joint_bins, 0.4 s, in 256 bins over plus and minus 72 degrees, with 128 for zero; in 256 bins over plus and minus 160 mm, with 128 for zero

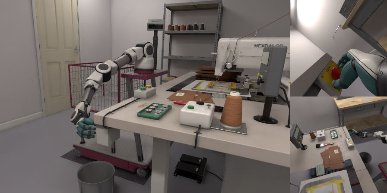R joints 112 108 58 41 57 49 -60, 434 -903 715, 100 0 0, 0 -99 12, 52, tips 15 13 124, 21 80 125, 4 80 125, -13 81 121. Camera 924 -1518 1045, -40 89 -24, 91 42 3

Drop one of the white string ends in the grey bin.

134 125 125 129 126 132 132 138 128 128 128 128 128 128 128 128 128 128 128 128
